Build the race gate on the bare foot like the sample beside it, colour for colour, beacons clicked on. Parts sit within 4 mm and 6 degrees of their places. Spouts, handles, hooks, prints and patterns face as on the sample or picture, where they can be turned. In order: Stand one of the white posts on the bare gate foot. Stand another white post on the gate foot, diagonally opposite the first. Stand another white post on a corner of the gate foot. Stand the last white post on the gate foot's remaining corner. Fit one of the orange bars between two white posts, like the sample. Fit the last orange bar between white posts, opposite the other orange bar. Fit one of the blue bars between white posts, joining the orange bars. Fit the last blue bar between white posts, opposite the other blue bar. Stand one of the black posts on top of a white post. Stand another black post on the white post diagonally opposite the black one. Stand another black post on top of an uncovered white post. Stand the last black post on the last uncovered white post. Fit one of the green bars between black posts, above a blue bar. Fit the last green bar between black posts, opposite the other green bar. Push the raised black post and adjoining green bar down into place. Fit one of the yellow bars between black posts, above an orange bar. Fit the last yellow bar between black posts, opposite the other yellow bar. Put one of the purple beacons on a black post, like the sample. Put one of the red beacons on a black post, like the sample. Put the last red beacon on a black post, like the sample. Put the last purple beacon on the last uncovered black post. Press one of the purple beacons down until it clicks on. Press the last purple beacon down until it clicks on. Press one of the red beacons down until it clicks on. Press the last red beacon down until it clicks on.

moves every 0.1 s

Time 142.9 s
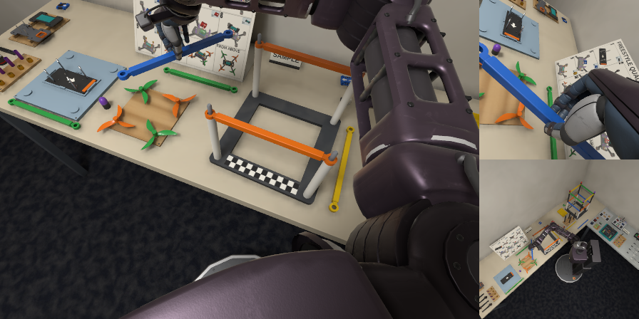C560 R466581364500600501439499579009t512527604i517549605m504549605r490548602l477545591e544542330 E477560

R544491489500481500500
R546493488499479500500t501513496i500492497m500497499r500497499
R546493489499479500500
R545493489499479500500
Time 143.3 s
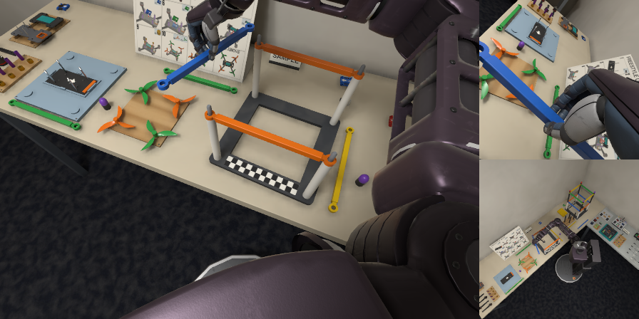C560 R481579360500600500421499562009t513527604i517549605m504549605r490547602l477545591e563543325 E477560

R543493489500481499500
R536494491500484499500
R526495493500488499500
R513497496499493500500
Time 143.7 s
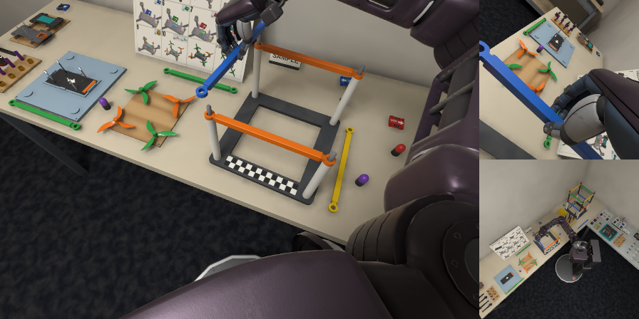C560 R497576357500600501409500542009t513527604i517549605m504549605r490547602l477545591e575544318 E477560

hold
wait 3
Rt499513496
hold
R498500499
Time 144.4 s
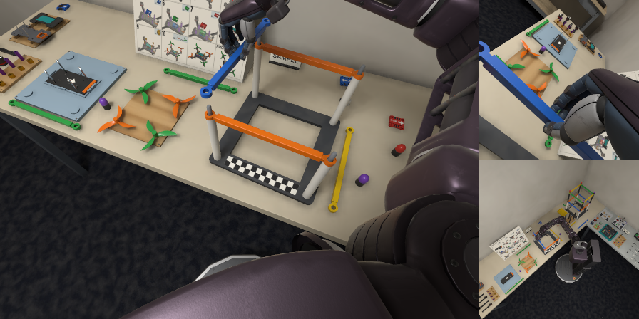C560 R497576357500600500409500541009t513527604i517549605m504549605r490547602l477545591e576544318 E477560

hold
hold
hold
Rt499513496i500493498l501501500
Ri500495499
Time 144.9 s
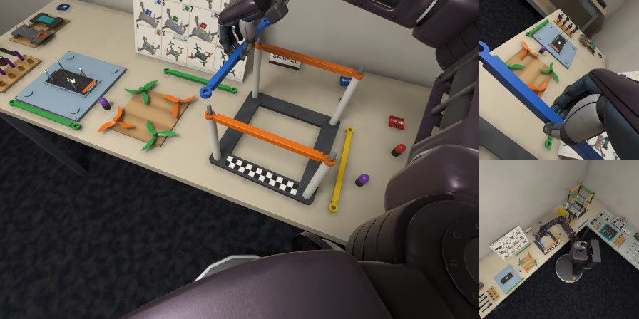C560 R497576357500600500409500541009t513527604i517549605m504549605r490547602l477545591e576544318 E477560

Ri500495498
Ri500494498
hold
hold
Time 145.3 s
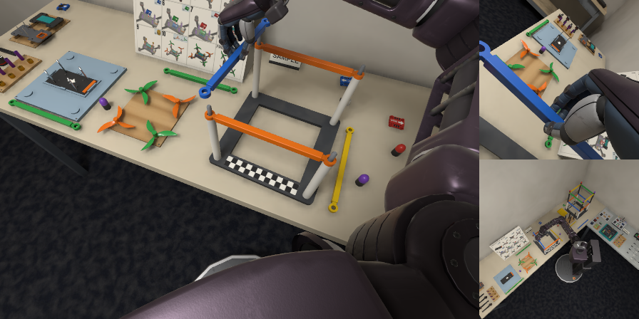C560 R497576357500600500409500541009t513527604i518550606m504549605r490547602l478546591e576544318 E477560

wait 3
R498506500501497500500
R496513501501495500500
R496517501500495500500
R497515500500497499500
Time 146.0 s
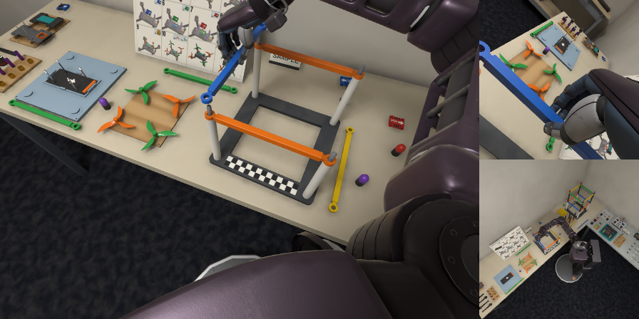C560 R496580357500600500407500537009t513527604i518550606m504549605r490547602l478546591e576546318 E477560

R498509499
R499503499500499500500
hold
hold
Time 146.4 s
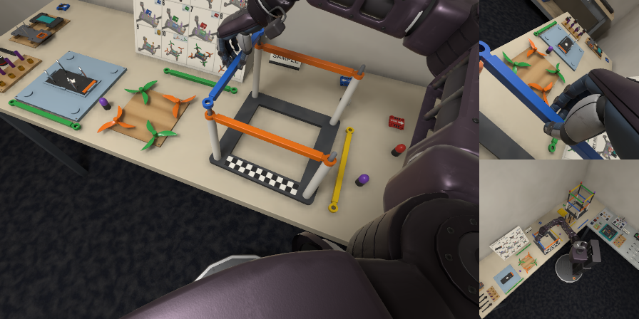C560 R496583357500600500406500535009t513527604i518550606m504549605r490547602l478546591e575547319 E477560

hold
R499500498
hold
R499501498
R499501499
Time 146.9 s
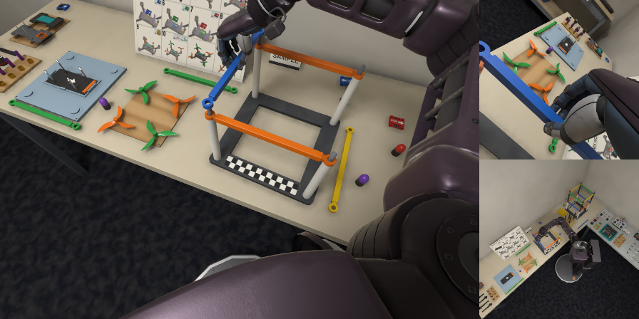C560 R496583357500600500406500535009t513527604i518550606m504549605r490547602l478546591e575547318 E477560

R499501499
R499501499
hold
R499501499
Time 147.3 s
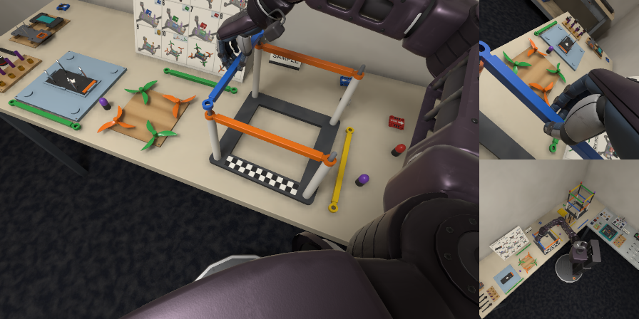C560 R496584357500600500406500535009t513527604i518550606m504549605r490547602l478546591e575548319 E477560

R499501499
R499502499
R499503499
R499504499
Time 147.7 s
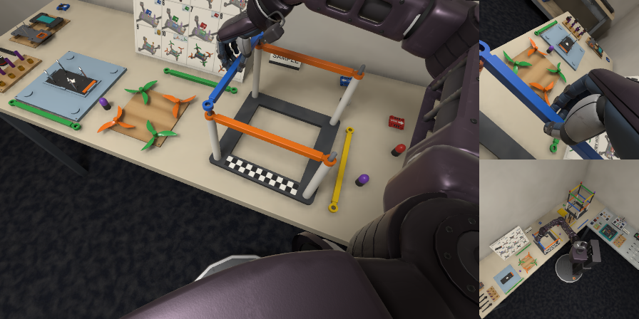C560 R496585357500600500406500535009t513527604i518550606m504549605r490547602l478546591e575548319 E477560

R500504498
R500505498
R500505498
R500505498
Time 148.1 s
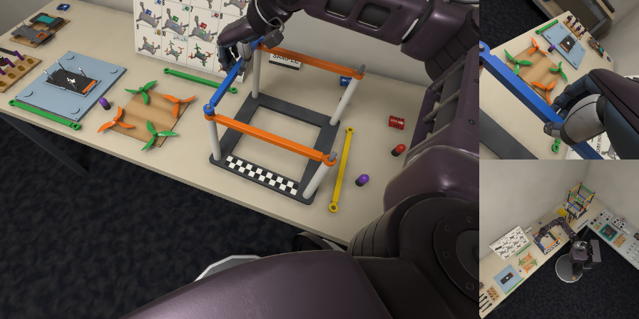C560 R496587357500600500406500535009t513527604i518550606m504549605r490547602l478546591e576549318 E477560

R500505498
R500505499e502498499
R499505499
R499505499
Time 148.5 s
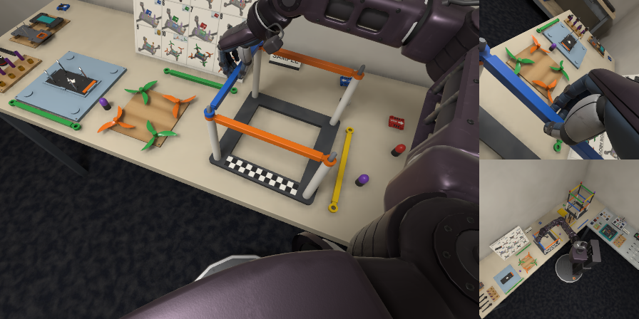C560 R496589357500600500406500535009t513527604i518550606m504549605r490547602l478546591e576549318 E477560

R499504499
hold
R499499499
hold
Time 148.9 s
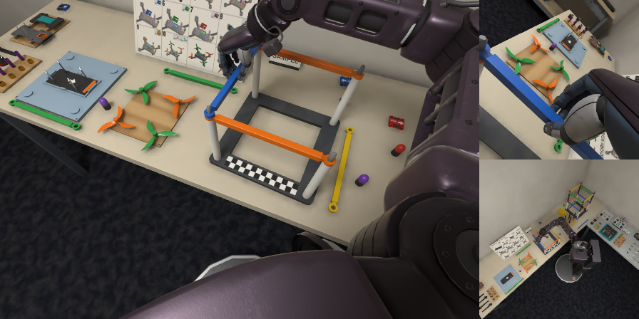C560 R496590357500600500406500535009t513527604i518550606m504549605r490547602l478546591e576549318 E477560

hold
R500500499
hold
hold
R499499499t499510497i500495498r500498499
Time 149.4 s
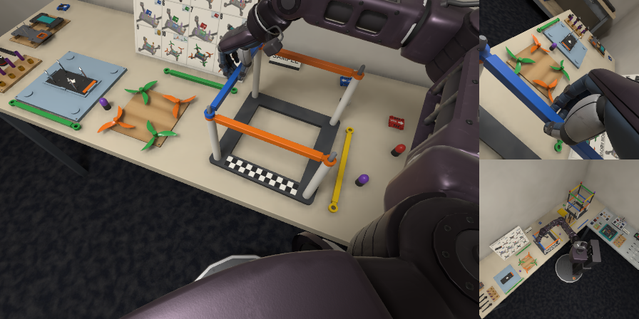C560 R496590357500600500406500535009t513527604i518550606m504549605r490547602l478546591e576549318 E477560

R499498499t500504499i500498500m500499500r500499500
R499497499t500499500i500501500m500501500r500501500l500501500
Rt500497500i500503500m500503500r500503500l500503500
Rt500495500i500505500m500505500r500505500l500506500
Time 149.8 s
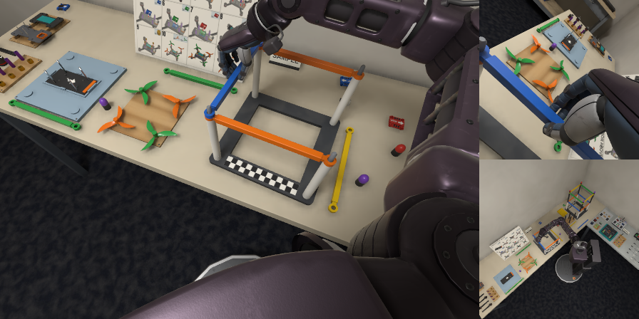C560 R496589357500600500406500535012t513526605i518551606m504550606r490548602l478547591e576549318 E477560

R500497499t500492500i500510500m500510500r500511500l500510500
R500492499t500495500i500507500m500508500
R500487499l500509500
R499482499i499501500
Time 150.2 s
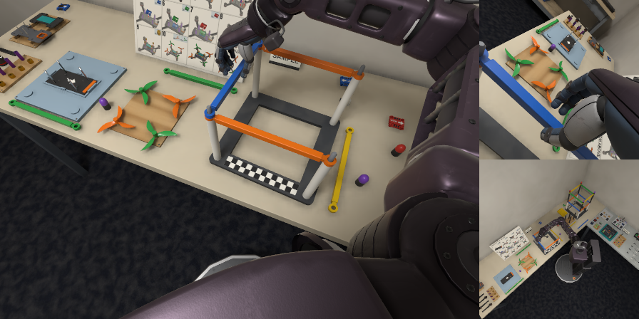C560 R496587357500600500406500535027t513519605i518559606m504559606r490559602l478557591e576548318 E477560

R499479499l499504500
R499478499
R499480499
R499488499
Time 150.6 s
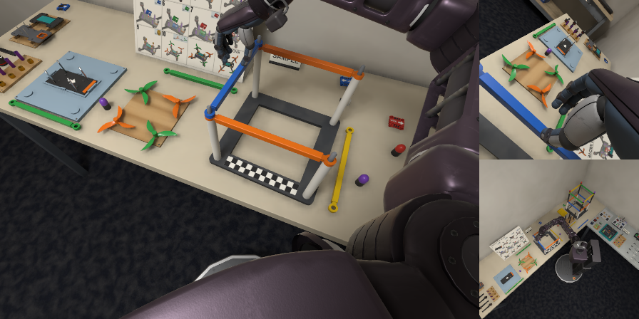C560 R496579357500600500406500535028t513519605i517560606m504559606r490559602l477561591e575545319 E477560

hold
hold
hold
R499498499
R499493499e500493500
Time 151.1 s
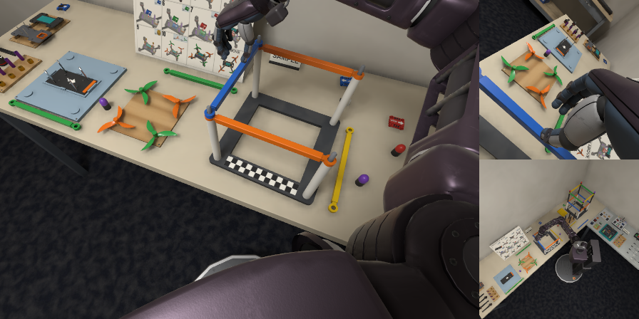C560 R496577357500600500406500535028t513519605i517560606m504559606r490559602l477561591e575545319 E477560

R499486499e501484499
R500479499e500481500
R500473498e500478500
R500472499e500476500
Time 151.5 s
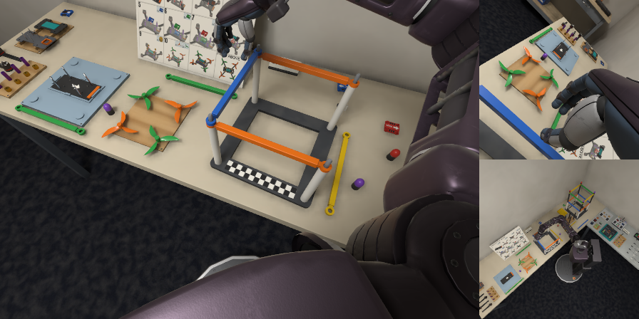C560 R496576357500600500406500535028t513519605i517560606m504559606r490559602l477561591e575544319 E477560

R499475499e501475500
R499476499e501476500
R499475499e501476500
R499476499e501476500
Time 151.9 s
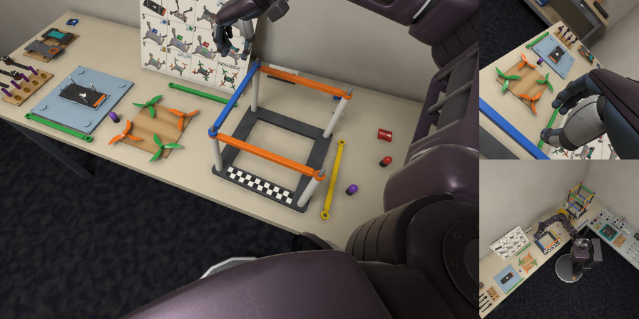C560 R496576357500600500406500535028t513519605i517560606m504559606r490559602l477561591e575545319 E477560

R499476499e500476500
R499476499e500476500
R500475499e500475500
R500475499e502475499
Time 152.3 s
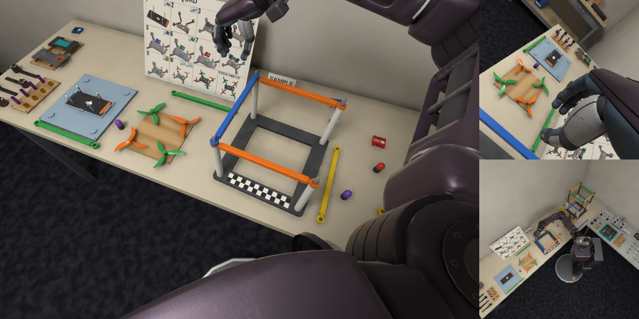C560 R496576357500600500406500535028t513519605i517560606m504559606r490559602l477561591e575545319 E477560

R500477498e502475499
R499481498e502477499
R499488499
R499495499
